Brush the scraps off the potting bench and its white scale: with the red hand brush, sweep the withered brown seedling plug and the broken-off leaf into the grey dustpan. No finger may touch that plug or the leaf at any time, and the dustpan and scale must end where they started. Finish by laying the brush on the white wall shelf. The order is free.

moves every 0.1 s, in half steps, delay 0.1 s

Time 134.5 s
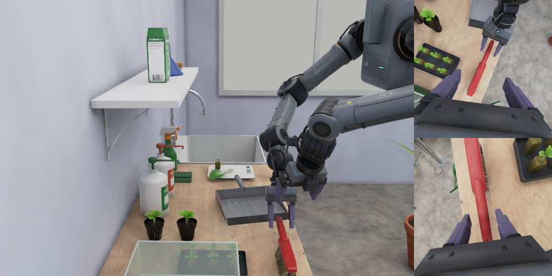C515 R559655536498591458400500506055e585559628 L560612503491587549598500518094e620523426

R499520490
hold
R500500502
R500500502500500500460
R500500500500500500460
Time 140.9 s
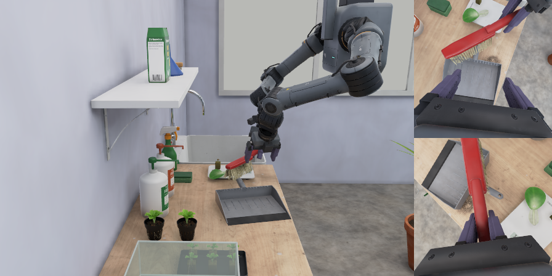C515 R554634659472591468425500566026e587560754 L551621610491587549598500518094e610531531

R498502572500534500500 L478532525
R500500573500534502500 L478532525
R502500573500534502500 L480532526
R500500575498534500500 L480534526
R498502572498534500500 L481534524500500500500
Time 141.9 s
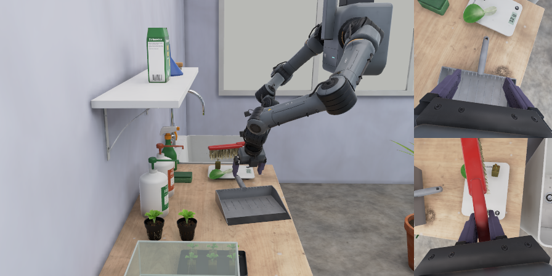C515 R554635702459591493485501599026e606558781 L540641624491587549598500518094e597548547

R501500569500532502500 L492524513
R501500555500526502500 L495518509
R501500538500518502500 L497512508
R500498518 L498506502
R499498504502502502500
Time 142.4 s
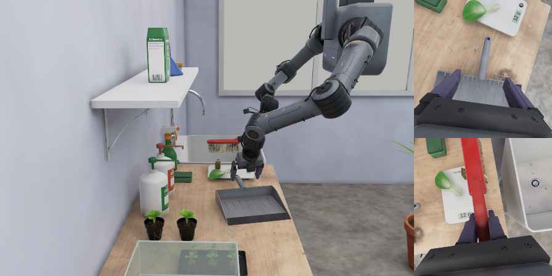C515 R554636715458591501506501600026e611557786 L539645627491587549598500518094e596551550

hold
hold
hold
hold
R500496498502500502500
R498496498
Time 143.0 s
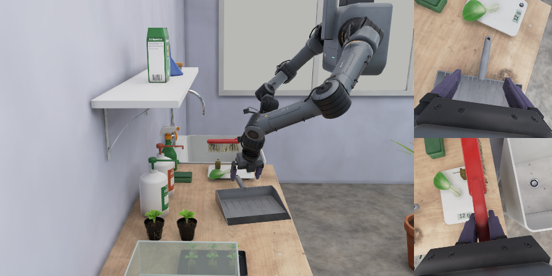C515 R554636715458591502506500600026e611557786 L539645627491587549598500518094e596551550

hold
hold
hold
L499514510500502500461
L495532520
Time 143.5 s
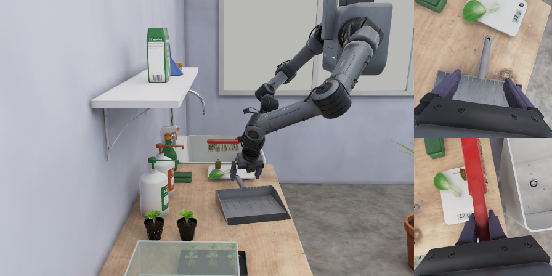C515 R554636714458591503506500600026e611557786 L539646627491587549598500518094e596551550

L494548529
L493558533
L496554532
L496544526
L497536520
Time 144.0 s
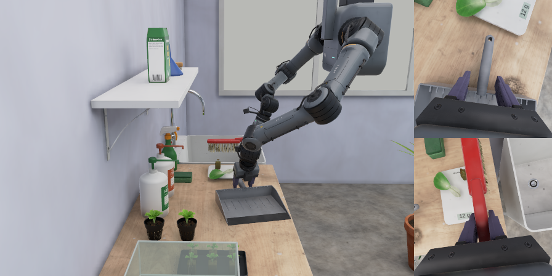C515 R554636714458591503506500600026e611557786 L538659635492587549599500517055e592558560

L496528516
L497514510
L498504502
hold
L500500500500500500460
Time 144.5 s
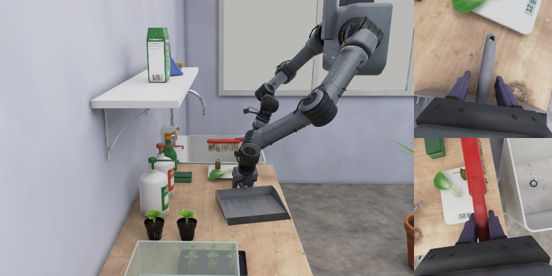C515 R554636714458591503506500600026e611557786 L537664637491587549599500517055e591561565

L500500500500500500460
L500500500500500500460
hold
L500500500500500500460
L500498500500500500469
hold
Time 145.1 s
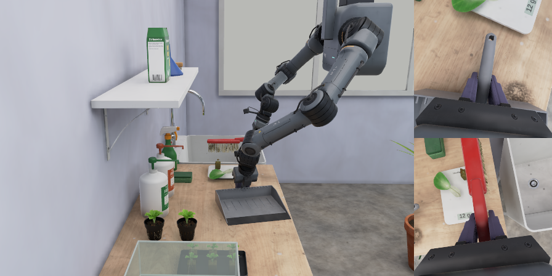C515 R554636714458591503506500600026e611557786 L537664637492587549599500517026e591561565

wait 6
L498498500
hold
hold
R500500500 L494488499500494500500
L486480496500488500500
R498502500 L477486493498478500500
R498502500 L469492492498468500500
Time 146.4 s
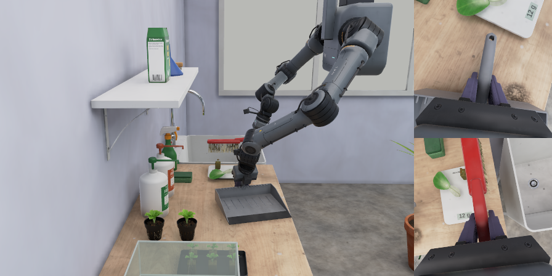C515 R555636714458591503506500600026e611557786 L536662637489586550598500522026e592560564

R500502500 L467498491498464500500
R500502500 L465500489498464500500
R498504500 L463498489498464500500
R498504500 L465498487498464500500
R498504498 L468498485498464500500
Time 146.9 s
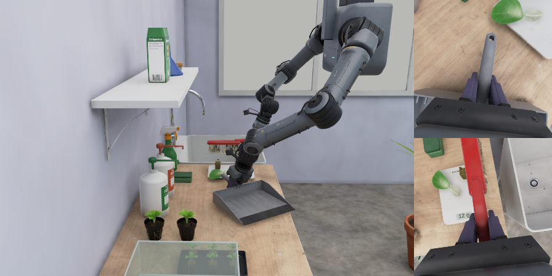C515 R554638715458591503506500600026e611557786 L526661635474586543585500552026e595562564

R500506500 L468498483498464500500
R498506500 L470500482498464500500
R498506500 L472500480498464500500
R498504500 L472498480500464500500
R500504500 L473498478500464500500
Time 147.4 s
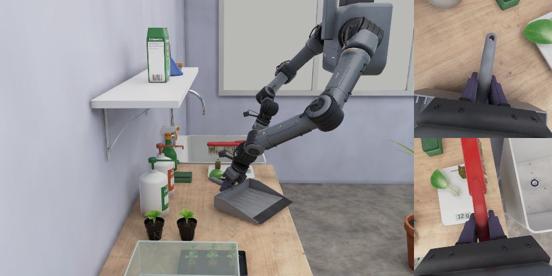C515 R554640714458591503506500600026e611557786 L518661630461586531562500578026e597565565

R500506500 L475500478498464500500
R500508500 L477498477498462500500
R498506500 L481498477498462498500
R498504500 L483498475500464498500
R498504500 L483498475500464500500
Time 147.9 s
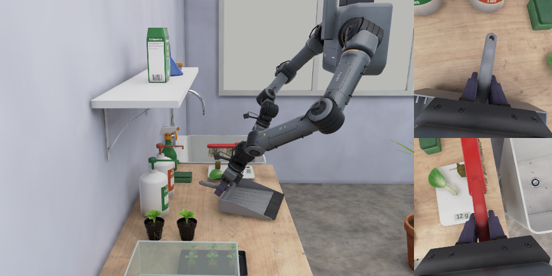C515 R555642714458591503506500600026e611557786 L512661624452586516531500595026e598568568

R498506500 L483500475498464498500
R500506500 L485500478498464498500
R498506500 L487498476500464498500e507514519
R498506500 L491498475500464498500
R500506500 L493500475500464498500
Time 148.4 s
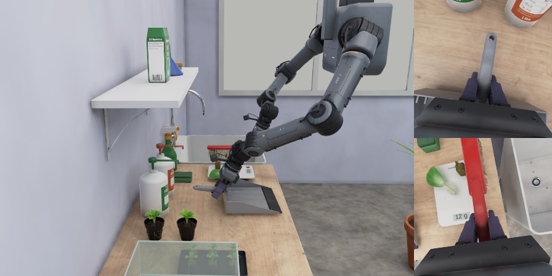C515 R554644714458591503506500600026e610557785 L507661617450586498496500600026e599571572

R498506500 L493498475500464500500
R498506500 L497500475498464500500
R500506500 L498500471498464498500
R498504500 L498498471500464498500
R498504500 L499498466502464498500
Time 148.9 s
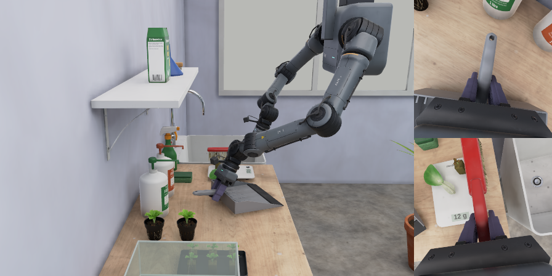C515 R555647714458591503506500600026e610558785 L506661610453586481462500593026e600573577

R500506500 L501498462500464498500
R500508500 L503500462500464498500
R498506500 L505498466500464498500
R498506500 L506498471500464498500
R498506500 L507498479502464500500
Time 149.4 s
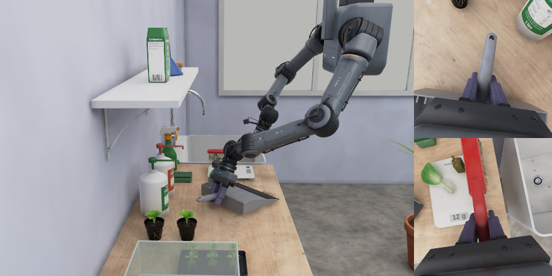C515 R554649714458591503506500600026e610558784 L507661599464586465430500572026e599575582

R498506500 L508498485502464500500
R498506500 L511498491500464498500
R500506500 L510498497500464498500
R500504500 L511500506500464498500
R500504500 L515500510502464500500
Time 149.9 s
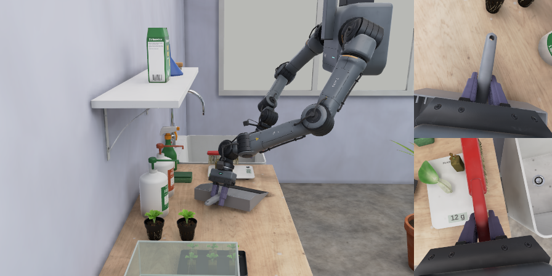C515 R554651715458591503506500600026e610558784 L509661596477586455411500546026e597576587

R498504500 L514498514502464500500
R498504500 L515498520502464498500
R498502500 L514498528502466498500
R498502502 L513500536502474500500
R500502500 L508500542500484500500
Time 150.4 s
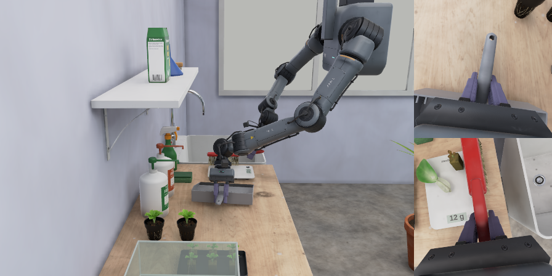C515 R554653715458591503506500600026e610559783 L513661601493587450401500513026e593575598

L504500543
R498500500 L501500538
L501500522504500501500
hold
hold
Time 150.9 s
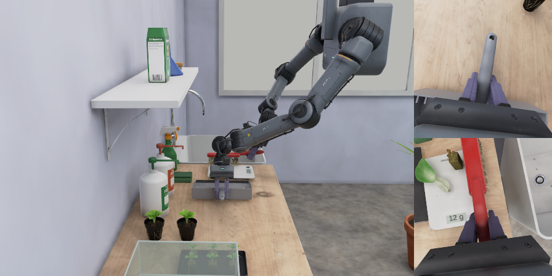C515 R554654715458591503506500600026e609559783 L515661610497586450400500506026e591574605

hold
hold
hold
R499498478 L500500502
R496498455 L499502504504500499500
R495498437
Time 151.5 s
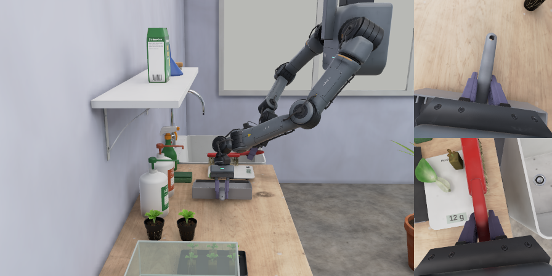C515 R554654713458591503506500600026e609560782 L515661611497587450400500506026e591574605

R493498432 L498498500
R496498429
R496498429
R496498429
R495498431
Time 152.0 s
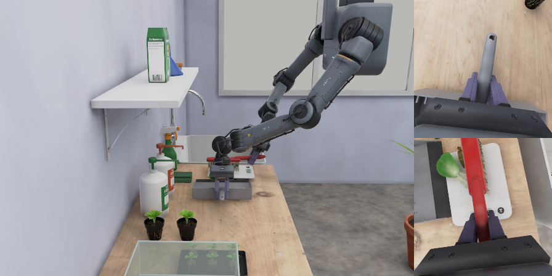C515 R553654695458591503506500600026e605567769 L515662611497587451400500506026e591574605

R496498429
R495498431
R494498428
R493498430
R496498429
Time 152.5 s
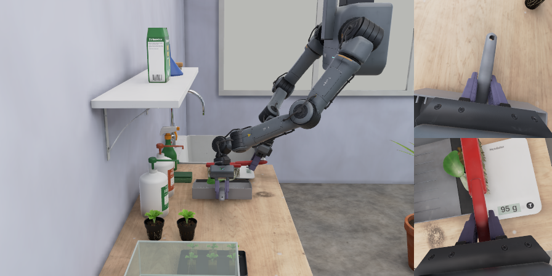C515 R552654675458591503506500600026e601573752 L515662611497587451400500506026e591574605

R495496431
R494496439
R495496451
R498498473
R499498492
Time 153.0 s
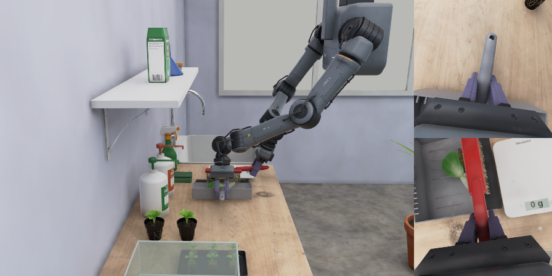C515 R551654658458591503506499600026e599575736 L515662610497587451400500506026e591574605

hold
hold
hold
Re484490500
R500498500499500504500e467476493
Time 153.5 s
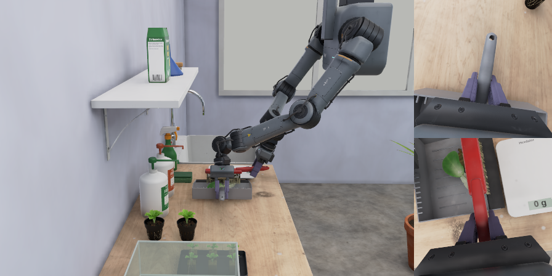C515 R551654657458591503506500600026e599575735 L515662611497587451400500506026e591574605

Re457468488
Re454464484
R498498500e454460480
Re455458476
Re455454472
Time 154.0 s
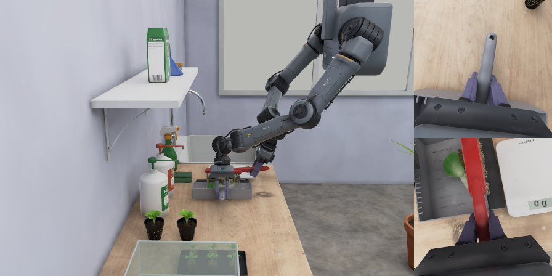C515 R551654657457590502506500600026e588566732 L515662611497587451400500506026e591574605

Re458452470
Re460448466
Re463446463
R498494500e467448463
R497476504e474460484
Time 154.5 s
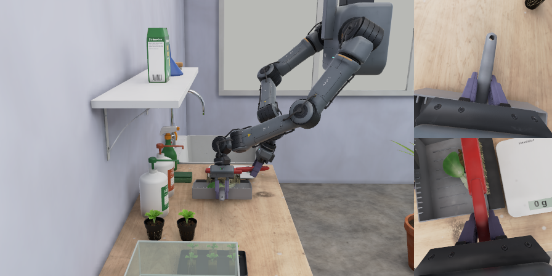C515 R551654657457590502506500600026e577553723 L515662611497587451400500506026e591574605

R499452506e481472509
R501426510e480470526
R500410514500498502500e478460531 L498498498
R495402522500494502500e471446534 L496496483502502500500
R494402529500490500500e472440541 L492494467500508500500
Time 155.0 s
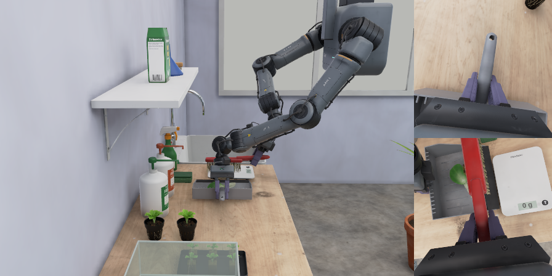C515 R551639659457590502506501600026e571543725 L515662610497587451400500506026e591574605

R495406536500488500500e474430545 L489494462500520500500
R494408544502484502500e473412547 L484496470502530500500
R493410548502482502500e475394549 L485500478502534500500
R493410550502484500500e486404557 L484500484502536502500
R493410550500484500500e498404562 L483498490502536500500
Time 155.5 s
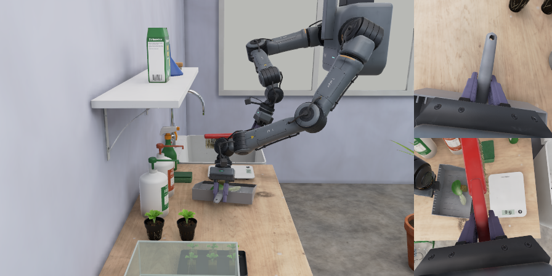C515 R550613670457590496493501600026e563521738 L512661602487587452404500527026e595576595

R493410548500484502500e503404563 L487498492502536500500
R493410548500484502500e515414569 L486498500502536500500e514502474
R494410546500482502500e526428576 L487500504502536498500e511500479
R493410548500482502500 L490500515502536498500e509500479
R493408548500484502500 L491498519502536500500e505500478
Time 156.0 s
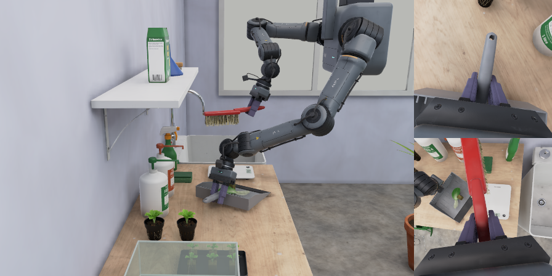C515 R549589683458590490477500597026e566497757 L508661601471587460419500558026e598576586

R493410548500484502500 L493500523502536500500e505498480
R493410548500484502500 L492500527502536498500e502496484
R493412548500484502500 L494498529502536498500e502496484
R493410548502484502500 L496498530500536500500e502496484
R493410548500484502500 L500500526500536500500
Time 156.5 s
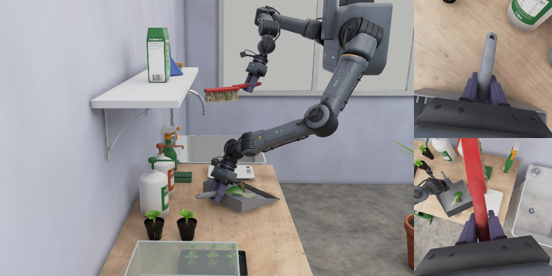C515 R548564696461590483462500592026e580484778 L506661608459587473444499583026e599575581

R493410548500484502500 L501498524502536498500
R493410548500484502500 L501498520502536498500
R493410548500484502500e563478541 L501498520500536498500
R493412548500486502500e566468535 L503500521500536498500
R494416546500486502500e561470528 L505500523500536498500
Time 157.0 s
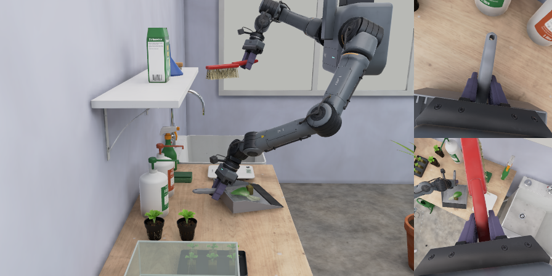C515 R546540710464591478447500585026e598477793 L506661614452587488476500597026e600573575

R495430536500488502500e548476519 L509498523500536498500
R496452526500492502500e537478511 L511498524500536498500
R498474514e522486505 L511498524500536498500
R499492504498500502500e508496501 L513498524502536498500
L515500522500536498500
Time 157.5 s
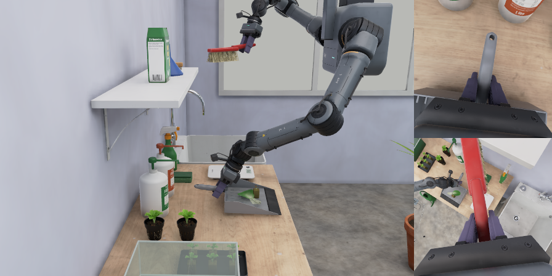C515 R546524718466591475439499579026e609470797 L509661620450587505510500599026e599570571

L517500521500536498500
R498498500 L519498523500536498500
L521498523500536498500
L523498521498536498500
L525500522498536498500
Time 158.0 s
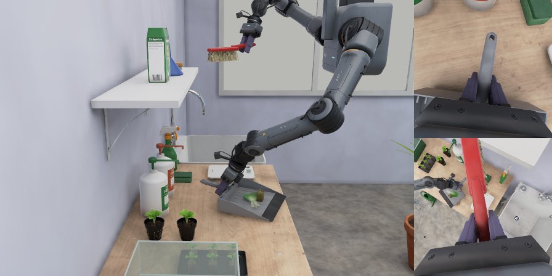C515 R546524718466590474440500580026e609470798 L514661627455587522544500590026e598567567

L526500520500536498500
L526500518500536498500
L528498516498536498500
L530498516498536498500
L530498516500536498500
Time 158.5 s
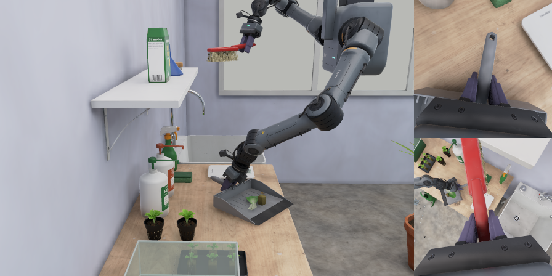C515 R546524718466590474440500580026e609470798 L521661632466587536572500569026e596564565

L532500515500536498500
L535500511498536500500
L533498509498536500500
L533498509498536498500
L533500509498534498500
